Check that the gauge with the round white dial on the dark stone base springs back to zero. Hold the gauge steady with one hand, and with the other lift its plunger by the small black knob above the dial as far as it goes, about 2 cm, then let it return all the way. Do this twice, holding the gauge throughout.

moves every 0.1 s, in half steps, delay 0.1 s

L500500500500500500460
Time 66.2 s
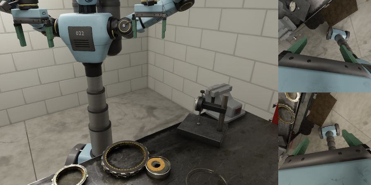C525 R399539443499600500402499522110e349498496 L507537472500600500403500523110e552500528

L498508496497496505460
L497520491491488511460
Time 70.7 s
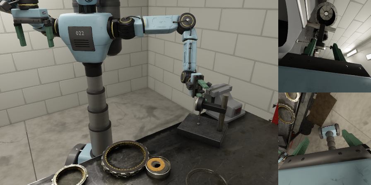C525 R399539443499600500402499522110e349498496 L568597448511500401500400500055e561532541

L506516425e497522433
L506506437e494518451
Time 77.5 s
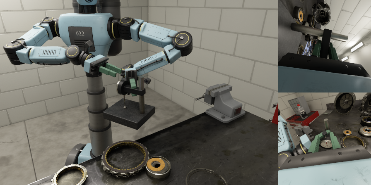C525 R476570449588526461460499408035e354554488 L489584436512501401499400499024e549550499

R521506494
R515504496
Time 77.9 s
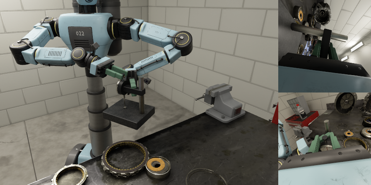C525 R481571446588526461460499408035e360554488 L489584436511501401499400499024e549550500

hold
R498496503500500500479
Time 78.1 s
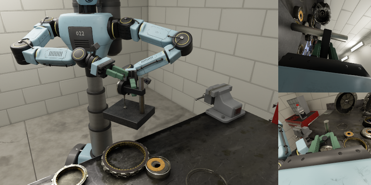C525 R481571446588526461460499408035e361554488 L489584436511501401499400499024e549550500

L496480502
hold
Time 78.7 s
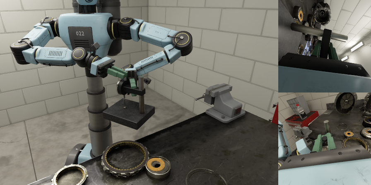C525 R481571446588526461460499408017e361554487 L489584436511501401499400499024e549550500

R497482505
R498476503
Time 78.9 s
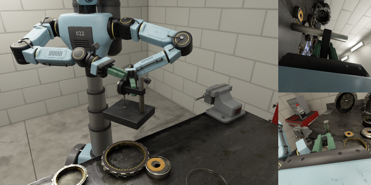C525 R481571446588526461460499408017e361553487 L489584436511501401499400499024e549550500

R498476503
R498476503
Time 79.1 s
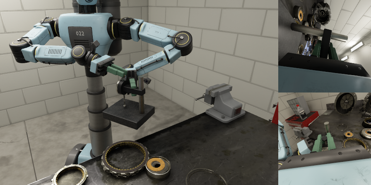C525 R481569446588527461460499408017e360551487 L489584436511501401499400499024e549550500

R497478505
R497486505
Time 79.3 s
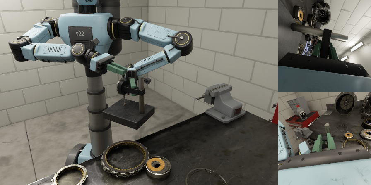C525 R481567446588527461460499408017e360550487 L489584436511501401500400499024e549550500

R497490505499500497500
hold
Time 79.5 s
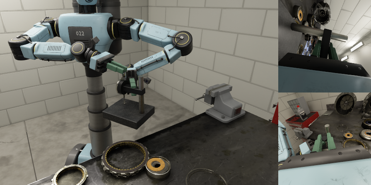C525 R481566446588527461460499408017e360549486 L489583436511501401500400499024e549549500

hold
R498494503498500499513
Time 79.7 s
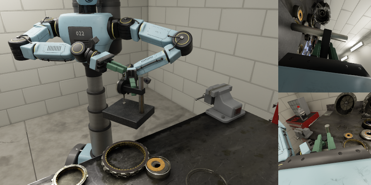C525 R481566446588526461460500408017e360549487 L489583436511501401500400499024e549549500

hold
hold
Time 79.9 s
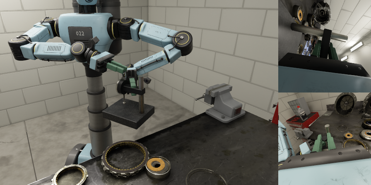C525 R481565446589526461460499408029e360549486 L489584436511501401500400499024e549550500

hold
R497506505
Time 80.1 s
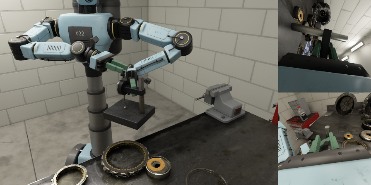C525 R481565446589526461460499408030e360549487 L489584436511501401499400499024e549550500

R497516505
R499524504
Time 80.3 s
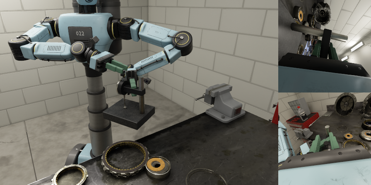C525 R481565446589526461460499408030e360550487 L489584436511501401499400499024e549550500

R499526504
R499520504
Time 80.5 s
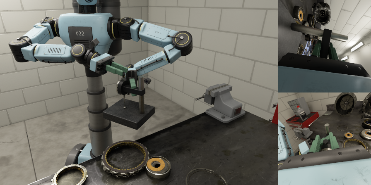C525 R481568446588526461460499408030e360552487 L489584436511501401499400499024e549550500

R497512505
hold
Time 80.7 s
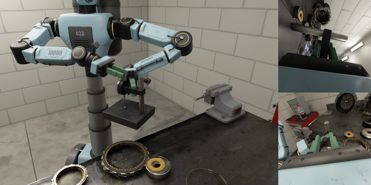C525 R481571446588526461460500408030e361554487 L489584436511501401499400499024e549550500

R498498503
hold
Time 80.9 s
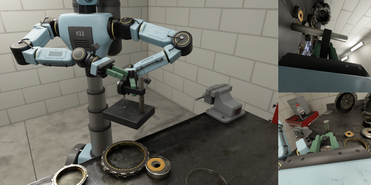C525 R481571446588526461460499408030e361554488 L489584436511501401499400499024e549550500

R498498503500500500483
hold
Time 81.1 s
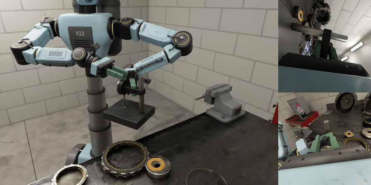C525 R481571446588526461460499408030e361554488 L489584436511501401499400499024e549550500

hold
hold
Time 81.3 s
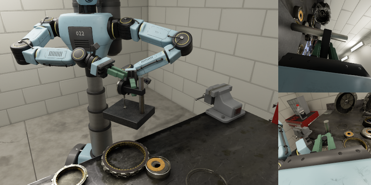C525 R481571446588526461460500408017e361554488 L489584436511501401499400499024e549550500

R498494503
R498486503
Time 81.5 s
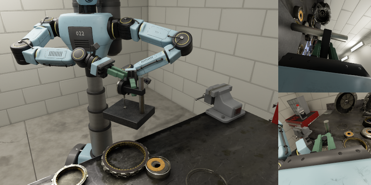C525 R481571446588526461460500408017e361554488 L489584436511501401499400499024e549550500

R497478505
R497474505
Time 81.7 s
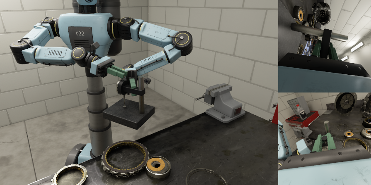C525 R481570446588526461460500408017e361553487 L489584436511501401500400499024e549550500

R497476505
R498476503
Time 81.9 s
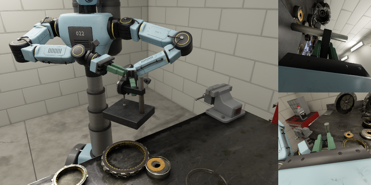C525 R481568446588526461460500408017e360551487 L489584436511501401499400499024e549550500

R498482503
hold
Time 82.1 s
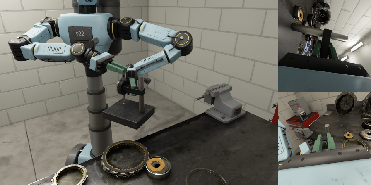C525 R481566446588527461460500408017e360550487 L489584436511501401500400499024e549550500

R498490506
hold
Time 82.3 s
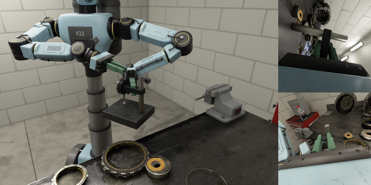C525 R481566446588527461460499408017e360549486 L489583436511501401500400499024e549549500

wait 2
R498494503499500497518
hold
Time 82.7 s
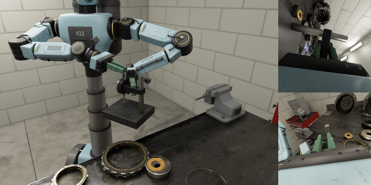C525 R481566446588526461460500408017e360549487 L489583436511501401500400499024e549549500

hold
L496480502497500505500
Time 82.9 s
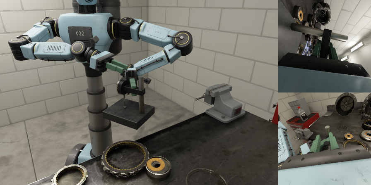C525 R481565446589525461460500408035e360549487 L489584436511501401499400499024e549550500

R487498508500500500511
R470490516
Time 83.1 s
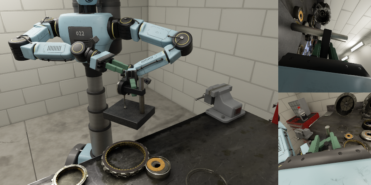C525 R481565446589525461460500408035e360549487 L489584436511501401499400499024e549550500

R451480523
R437468530
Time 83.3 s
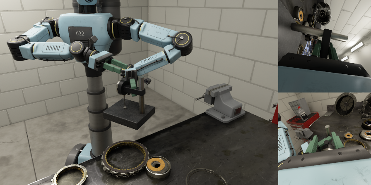C525 R479564447589526461460500408046e357549487 L489584436511501401500400499024e549550500

R430458533 L502480501
R428452536 L514480500
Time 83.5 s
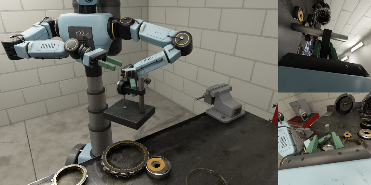C525 R470560451589526461460500408046e347547488 L489584436511501401499400499024e549549500

R435454533 L530478498
R447460530 L540478498
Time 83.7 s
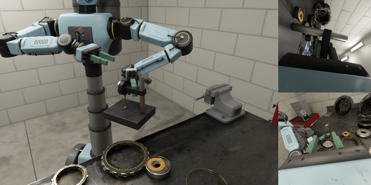C525 R465556453589526461460500408046e343545489 L490584436511501401500400499024e550549501

R465472520 L548480496
R483488511 L557480494
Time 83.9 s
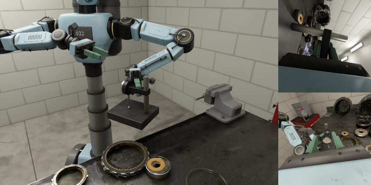C525 R459552456589526461460500408046e337542490 L495584435511501401500400499024e553547505

L568480492
L578478491
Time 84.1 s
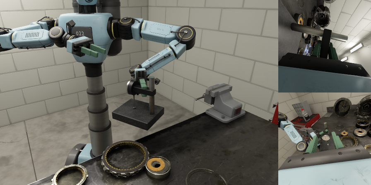C525 R457550457589526461460500408046e335540491 L501584434511501401500400499024e555544511

L582478492
L582478492
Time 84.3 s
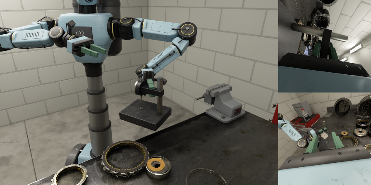C525 R457550457589526461460500408046e335540491 L510584433511501401500400499024e558540518

L466486508499500504500
L430486511
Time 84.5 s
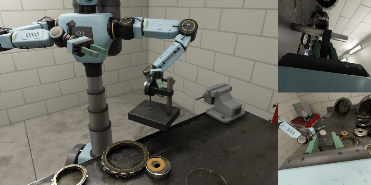C525 R457551457589526461460500408046e335540491 L519584432511501401500400499024e560537524

hold
R492496504
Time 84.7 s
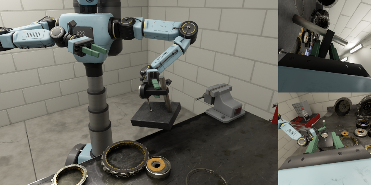C525 R457551457589526461460500408046e335540491 L512586433511503401499400497025e558540519

L499476502
L503484502
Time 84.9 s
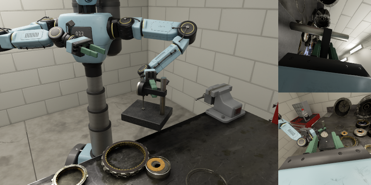C525 R457550457589526461460500408046e335540491 L510584433510502401501400498024e558540518

hold
R492498504
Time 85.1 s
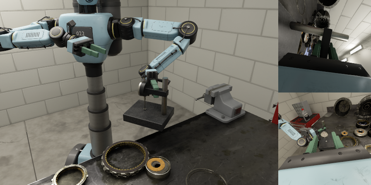C525 R458551457589526461460500408046e335540491 L512585433511502401500400498024e558540519

hold
hold
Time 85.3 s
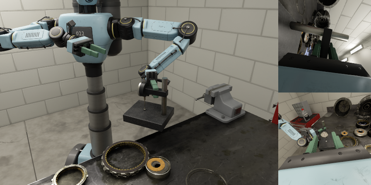C525 R457550457589526461460500408046e335540491 L511585433511502401500400498024e558540518

hold
hold
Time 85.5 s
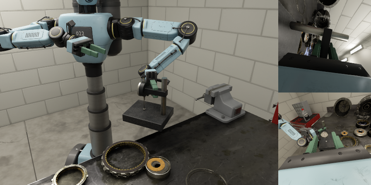C525 R457550457589526461460500408046e335540491 L511585433511502401501400498024e558540518

hold
L504478501
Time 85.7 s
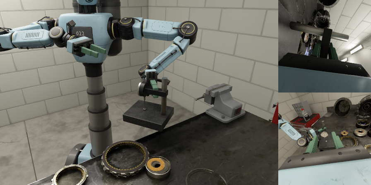C525 R457551457589526461460500408046e335540491 L511585433511502401500400498024e558540518

L514478500
L522478500
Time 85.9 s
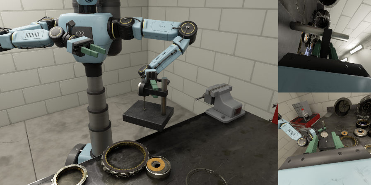C525 R457551457589526461460500408046e335540491 L512585433511502401501400498024e558539520

L523480498
L526478498
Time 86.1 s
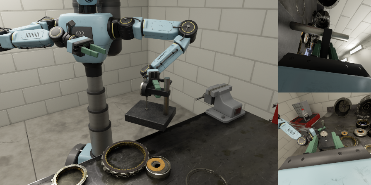C525 R457551457589526461460500408046e335540491 L514585433510502401500400498024e559539521

L531478497
L540478498
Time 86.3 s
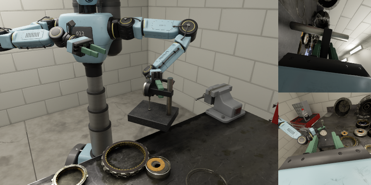C525 R457551457589526461460500408046e335540491 L518585432510502401501400498024e560537524

L548478496
L554476495496498502500
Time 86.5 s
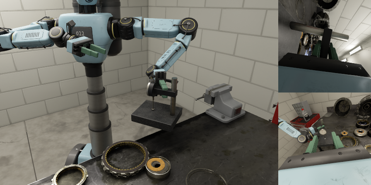C525 R457551457589526461460500408046e335540491 L522585432510502401501400498024e560536525

L558476493
L559476494e505486537
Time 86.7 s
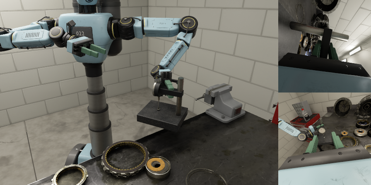C525 R457551457589526461460500408046e335540491 L530584431511501401501400499024e560534530

L561476495e503488538
L561476495
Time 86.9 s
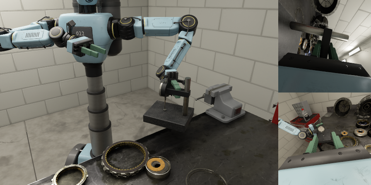C525 R457551457589526461460500408046e335540491 L537584430511501401500400499024e561533533

L559478494496498502500
L560476492
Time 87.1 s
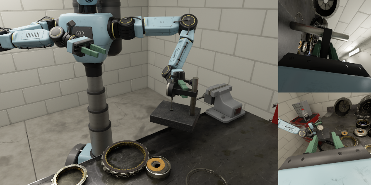C525 R457551457589526461460500408046e335540491 L542584429511501401500400499024e561532534

L559476494
L561474495
